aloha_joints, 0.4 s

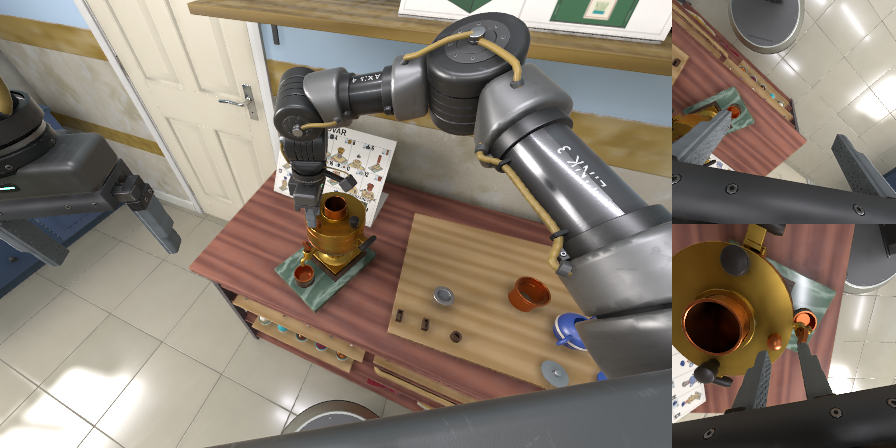R joints 103 -2 -112 77 -71 18 96, 555 -14 1060, 0 0 -100, -96 28 0, 30. L joints 143 36 -95 138 -72 47 -162, 324 208 1302, 0 0 -100, 0 100 0, 110. Torso joints 847. Camera 126 -10 1538, 64 -9 -77, -13 -99 0
[2.491, 0.629, -1.666, 2.414, -1.258, 0.823, -2.828, 1.00, 1.798, -0.039, -1.956, 1.343, -1.232, 0.308, 1.670, 0.27, 0.847]

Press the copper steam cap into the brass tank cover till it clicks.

[2.491, 0.628, -1.667, 2.413, -1.259, 0.823, -2.828, 1.00, 1.787, -0.080, -1.968, 1.370, -1.204, 0.291, 2.068, 0.12, 0.847]
